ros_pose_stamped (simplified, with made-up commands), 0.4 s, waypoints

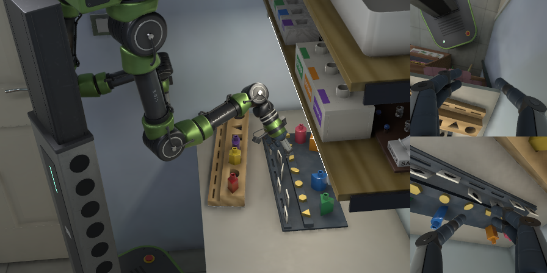R 529 -272 928, 30 4 -95, -1 100 4, 44, tips 0 -31 145, 12 30 146, -12 30 147. L 335 191 939, 0 1 -100, 38 93 1, 60, tips 0 39 145, 12 -38 146, -12 -38 146. Base. Camera -474 -1446 2108, 42 69 -59, 84 -55 -5
right_pose: {position: {x: 0.5295, y: -0.2724, z: 0.9278}, orientation: {x: -0.001, y: 0.989, z: 0.021, w: 0.150}}
right_gripper: {position: 0.0439}
right_thumb: {thumb_x: 0.0000, thumb_y: -0.0311, thumb_z: 0.1451}
right_index: {index_x: 0.0115, index_y: 0.0300, index_z: 0.1465}
right_middle: {middle_x: -0.0115, middle_y: 0.0298, middle_z: 0.1467}
left_pose: {position: {x: 0.3346, y: 0.1910, z: 0.9392}, orientation: {x: -0.191, y: -0.982, z: -0.003, w: 0.001}}
left_gripper: {position: 0.0596}
left_thumb: {thumb_x: 0.0000, thumb_y: 0.0388, thumb_z: 0.1453}
left_index: {index_x: 0.0115, index_y: -0.0379, index_z: 0.1464}
left_middle: {middle_x: -0.0115, middle_y: -0.0379, middle_z: 0.1464}
base: {forward: 0.0000, left: 0.0000, turn_left: 0.000}

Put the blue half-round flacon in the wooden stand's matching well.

right_pose: {position: {x: 0.5953, y: -0.4024, z: 0.9040}, orientation: {x: 0.230, y: 0.967, z: -0.024, w: 0.105}}
right_gripper: {position: 0.0437}
right_thumb: {thumb_x: 0.0000, thumb_y: -0.0312, thumb_z: 0.1451}
right_index: {index_x: 0.0115, index_y: 0.0301, index_z: 0.1464}
right_middle: {middle_x: -0.0115, middle_y: 0.0300, middle_z: 0.1466}
left_pose: {position: {x: 0.3348, y: 0.1906, z: 0.9392}, orientation: {x: -0.191, y: -0.982, z: -0.003, w: 0.001}}
left_gripper: {position: 0.0600}
left_thumb: {thumb_x: 0.0000, thumb_y: 0.0396, thumb_z: 0.1451}
left_index: {index_x: 0.0115, index_y: -0.0382, index_z: 0.1465}
left_middle: {middle_x: -0.0115, middle_y: -0.0382, middle_z: 0.1465}
base: {forward: -0.0001, left: 0.0000, turn_left: 0.000}
